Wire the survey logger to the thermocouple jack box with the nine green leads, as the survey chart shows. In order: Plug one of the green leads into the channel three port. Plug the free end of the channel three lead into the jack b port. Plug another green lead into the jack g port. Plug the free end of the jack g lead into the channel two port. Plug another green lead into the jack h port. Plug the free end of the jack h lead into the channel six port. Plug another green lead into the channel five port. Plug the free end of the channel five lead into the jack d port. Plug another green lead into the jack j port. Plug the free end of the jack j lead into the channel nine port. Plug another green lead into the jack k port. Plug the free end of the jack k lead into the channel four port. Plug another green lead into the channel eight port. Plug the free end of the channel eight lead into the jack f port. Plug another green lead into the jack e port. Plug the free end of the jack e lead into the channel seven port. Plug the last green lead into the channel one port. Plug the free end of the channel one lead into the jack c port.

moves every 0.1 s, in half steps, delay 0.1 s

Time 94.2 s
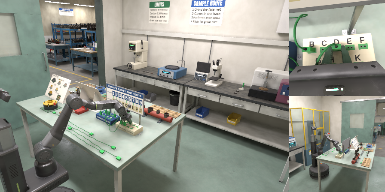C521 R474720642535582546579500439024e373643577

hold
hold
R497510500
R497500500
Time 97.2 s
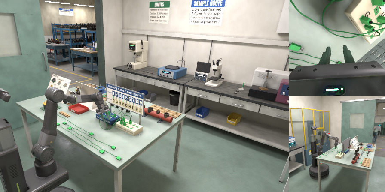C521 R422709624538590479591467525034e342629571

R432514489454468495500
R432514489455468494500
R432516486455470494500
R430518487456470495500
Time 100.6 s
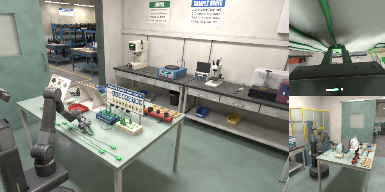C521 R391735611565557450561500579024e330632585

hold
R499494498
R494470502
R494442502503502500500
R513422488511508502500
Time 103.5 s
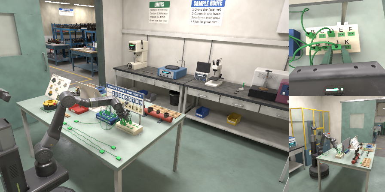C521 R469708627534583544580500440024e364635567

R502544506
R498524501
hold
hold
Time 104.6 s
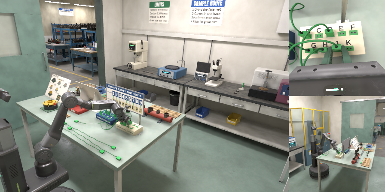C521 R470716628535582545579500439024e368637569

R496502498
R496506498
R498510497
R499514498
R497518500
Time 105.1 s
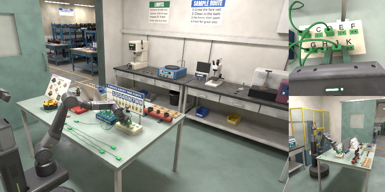C521 R470718628535582545579500439024e368637569

R499524498
R497528500
R497528500
hold
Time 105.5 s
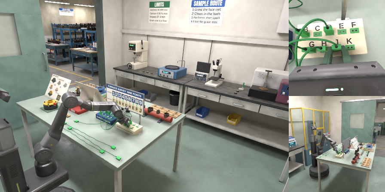C521 R470720628536581546579500439024e368637569

hold
R499508498
R499498498
hold
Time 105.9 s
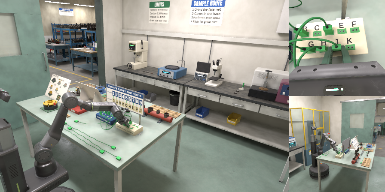C521 R470721628536581546579500439024e369638569

R497496500
hold
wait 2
R499496498500500500510
hold
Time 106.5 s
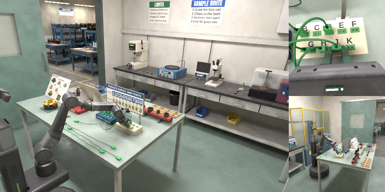C521 R470721628535582545579500439024e369638569

hold
R496498498
R495496496
R486472485
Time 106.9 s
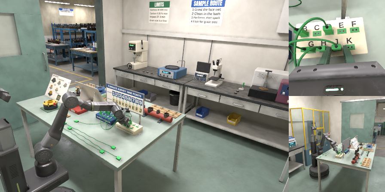C521 R470721628535582545579500439034e369638569

R472446473
R448426467498502504500
R423424470497506510500
R398442491493512520500
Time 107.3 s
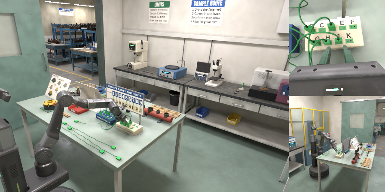C521 R462709622533583544579501438034e361633564

R384466512488518531500
R386490528486522541500
R394504535485526546500
R402514539483528548500
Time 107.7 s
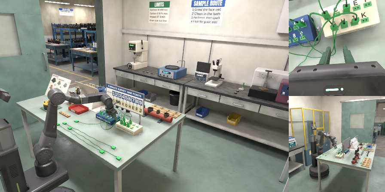C521 R439703625518592534567513427034e349628561

R403518540483526548500
R400518540485526546500
R400516540485528546500
R401516542485528546500
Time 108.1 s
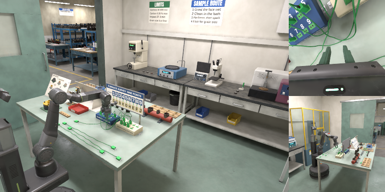C521 R418707633491597522544523413034e349629567

R401518542484526549500
R401518542484526549500
R403516541486526548500
R402516539485528546500
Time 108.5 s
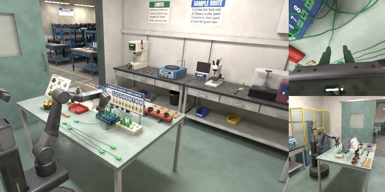C521 R398710642462591515518523404034e351632574

R402516539485528546500
R400518540486526548500
R400518540486526548500
R395520544486526545500
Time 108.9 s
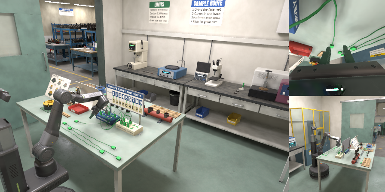C521 R377714651437576516492514401034e351634579

R391524545487524542500
R395530544490518533500
R408534537493512520500
R432540526497506510500
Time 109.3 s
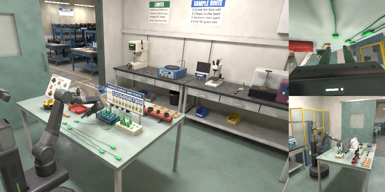C521 R355720660422559521475501403034e350636585

R456540515
R479526506
hold
R499500498
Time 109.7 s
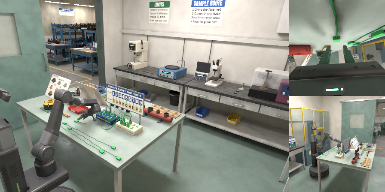C521 R347726663421557521474500404034e348637588

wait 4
R502500499
hold
R500498497
hold
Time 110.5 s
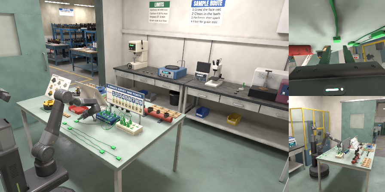C521 R348726663421557522474500404034e348638589

hold
R478518504500506500500
R458536511500510500500
R456540511500508500500
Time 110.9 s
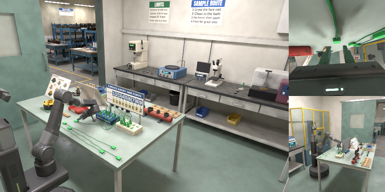C521 R345729663421557524471500404034e348637589

R469532508
R484520502
R494506499
hold
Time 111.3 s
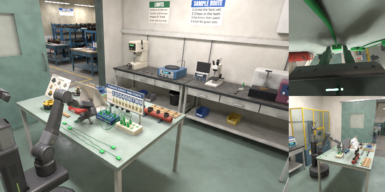C521 R339735665422557525469500405034e346638591

hold
R500498500500500500466
hold
hold
hold
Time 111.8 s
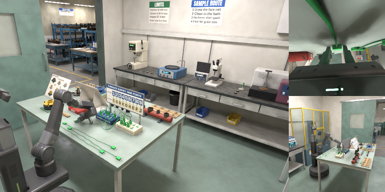C521 R339735665422557525469499405034e346639591

hold
hold
R502494496
R512468493
R527438492502498496500
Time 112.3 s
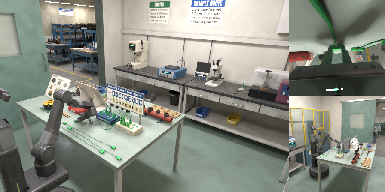C521 R339735665422557525469499405024e346638591

R552424493507490482500
R574426495510480470500
R579442496513474460500
R572458496514472455500
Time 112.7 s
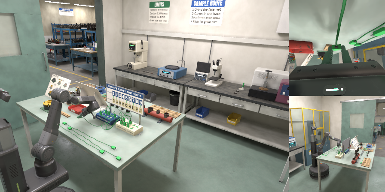C521 R350720664427565523476507403024e345635585

R568466497514472452500
R569468498514472452500
R572472499515472454500
R572476499515472454500
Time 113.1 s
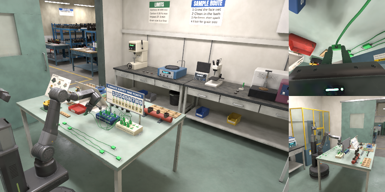C521 R365712664449584518501521402024e343633582

R572476499514472452500
R572476499514470452500
R572476499514470452500
R572476499516472451500
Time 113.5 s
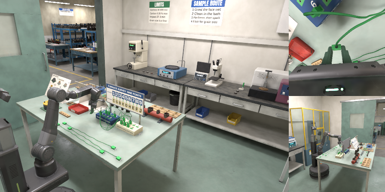C521 R381707664476595519529526408024e341631579

R572476499516472451500
R572478499516470451500
R572482499514470452500
R574486499514472452500
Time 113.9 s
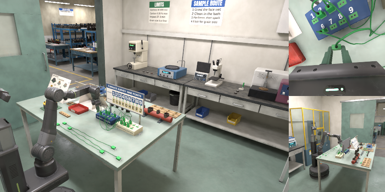C521 R396702664505596528556520420024e339629575

R583500500516472451500
R587516502515472454500
R569542506510480467500
R548566507507488480500
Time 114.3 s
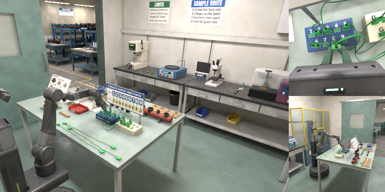C521 R414702664529587541576505435024e339628572

R525566506
R510552503
R500528500
hold
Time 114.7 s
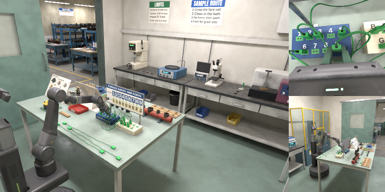C521 R421714666534583545579500439024e343630576

hold
hold
R499504498
R499508498
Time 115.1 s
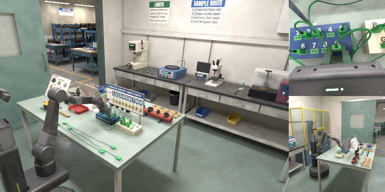C521 R420716666534582545579500439024e343631576

R499514498
R499516498
R500518497
R500524500
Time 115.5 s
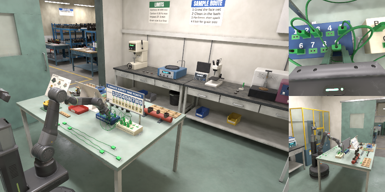C521 R420718665534582545579500439024e344631577

R500528500
R500528500
R500528500
R500518500
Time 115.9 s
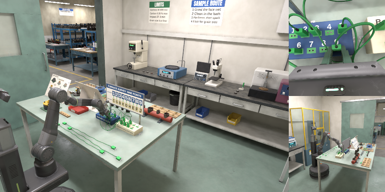C521 R420721665535581546580500439024e344631578

R500510500497500502500
R500500500
R500498500
hold
